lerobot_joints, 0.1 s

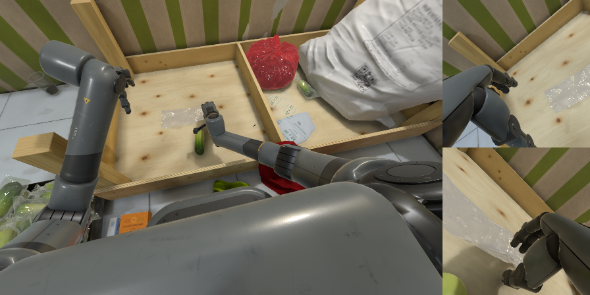R joints 30 13 -54 48 -37 -34 90, 673 -71 49, 35 -7 -93, 94 5 35, 40, tips 17 18 123, 26 75 125, 6 75 124, -15 75 121. L joints 22 26 -17 117 16 -95 32, 580 196 343, 0 0 -100, -100 0 0, 96, tips 17 13 122, 29 -106 123, 6 -107 125, -18 -107 121. Torso joints 29. Camera 112 -14 764, 45 -10 -89, -22 -97 0
{"right_j1.pos": 30.2, "right_j2.pos": 12.5, "right_j3.pos": -54.4, "right_j4.pos": 48.3, "right_j5.pos": -37.4, "right_j6.pos": -33.9, "right_j7.pos": 89.9, "right_grip.pos": 42, "right_thumb_x.pos": 16.8, "right_thumb_y.pos": 18.4, "right_thumb_z.pos": 123.4, "right_index_x.pos": 26.1, "right_index_y.pos": 75.1, "right_index_z.pos": 124.8, "right_middle_x.pos": 5.6, "right_middle_y.pos": 75.3, "right_middle_z.pos": 124.4, "right_ring_x.pos": -15.1, "right_ring_y.pos": 75.0, "right_ring_z.pos": 121.3, "left_j1.pos": 22.2, "left_j2.pos": 26.0, "left_j3.pos": -17.1, "left_j4.pos": 117.3, "left_j5.pos": 16.4, "left_j6.pos": -94.6, "left_j7.pos": 31.5, "left_grip.pos": 100, "left_thumb_x.pos": 16.8, "left_thumb_y.pos": 12.6, "left_thumb_z.pos": 122.0, "left_index_x.pos": 29.1, "left_index_y.pos": -106.0, "left_index_z.pos": 123.5, "left_middle_x.pos": 5.6, "left_middle_y.pos": -106.9, "left_middle_z.pos": 124.6, "left_ring_x.pos": -18.0, "left_ring_y.pos": -107.0, "left_ring_z.pos": 121.0, "t1.pos": 28.7}

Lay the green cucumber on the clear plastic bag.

{"right_j1.pos": 29.4, "right_j2.pos": 13.5, "right_j3.pos": -53.9, "right_j4.pos": 51.9, "right_j5.pos": -35.5, "right_j6.pos": -35.5, "right_j7.pos": 87.0, "right_grip.pos": 42, "right_thumb_x.pos": 16.9, "right_thumb_y.pos": 18.5, "right_thumb_z.pos": 123.4, "right_index_x.pos": 26.3, "right_index_y.pos": 75.2, "right_index_z.pos": 124.8, "right_middle_x.pos": 5.6, "right_middle_y.pos": 75.4, "right_middle_z.pos": 124.3, "right_ring_x.pos": -15.5, "right_ring_y.pos": 75.0, "right_ring_z.pos": 121.2, "left_j1.pos": 21.7, "left_j2.pos": 25.9, "left_j3.pos": -18.0, "left_j4.pos": 117.2, "left_j5.pos": 17.0, "left_j6.pos": -93.1, "left_j7.pos": 30.2, "left_grip.pos": 90, "left_thumb_x.pos": 16.8, "left_thumb_y.pos": 1.6, "left_thumb_z.pos": 123.9, "left_index_x.pos": 28.1, "left_index_y.pos": -95.0, "left_index_z.pos": 124.5, "left_middle_x.pos": 5.6, "left_middle_y.pos": -95.9, "left_middle_z.pos": 124.6, "left_ring_x.pos": -17.0, "left_ring_y.pos": -96.0, "left_ring_z.pos": 121.0, "t1.pos": 28.7}
